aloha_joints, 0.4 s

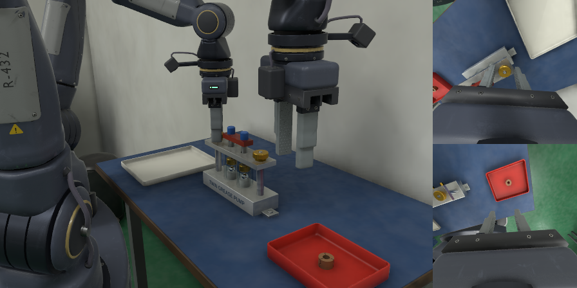R joints -62 7 -58 97 -14 80 6, 389 -245 183, 0 0 -100, 0 -100 0, 42. L joints -29 21 0 101 -19 70 -166, 398 77 116, 0 0 -100, 40 92 0, 42. Torso joints 380. Base. Camera 130 -674 367, 31 89 -33, 94 -34 -3
[-0.508, 0.359, 0.003, 1.760, -0.326, 1.216, -2.895, 0.38, -1.083, 0.129, -1.016, 1.702, -0.242, 1.396, 0.112, 0.38, 0.380, 0.000, 0.000, 0.000]

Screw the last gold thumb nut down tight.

[-0.533, 0.316, 0.003, 1.684, -0.309, 1.335, -2.806, 0.38, -1.084, 0.129, -1.016, 1.702, -0.242, 1.396, 0.112, 0.38, 0.380, 0.000, 0.000, 0.000]
